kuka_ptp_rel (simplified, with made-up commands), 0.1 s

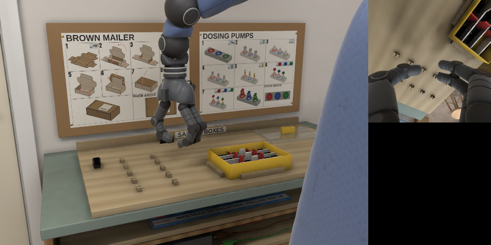R joints 129 10 -119 107 -59 31 -20, 675 80 84, -2 0 -100, -90 -44 1, 34, tips 0 -29 159, 15 28 161, -15 27 160. Torso joints 483. Base. Camera -125 426 364, 88 -41 -25, -42 -91 -1

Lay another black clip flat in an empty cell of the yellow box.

PTP_REL {A1 0.17, A2 -1.95, A3 -0.83, A4 -2.12, A5 0.97, A6 1.06, A7 -3.99}
